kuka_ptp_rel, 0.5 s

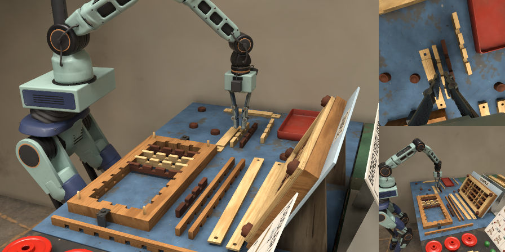R joints -1 53 21 86 -24 45 -52, 577 145 58, 0 0 -100, 99 -12 0, 14. Torso joints 356. Base. Camera 871 -1296 658, -29 88 -38, 95 30 -3

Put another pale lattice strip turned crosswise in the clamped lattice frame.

PTP_REL {A1 -0.44, A2 1.72, A3 -0.57, A4 -0.50, A5 -0.47, A6 -1.28, A7 0.30}
